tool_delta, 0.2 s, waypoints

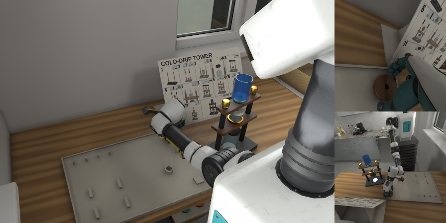R 42 792 914, 0 100 -1, 13 1 99, 67, tips 15 6 124, 24 88 125, 7 88 125, -10 40 66, -21 40 59. Base. Camera 825, 2 60 80, 100 -4 0

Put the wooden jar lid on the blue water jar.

R499500505500500500501t500500500i500500500m500500500r500500499l500500499 B500500500
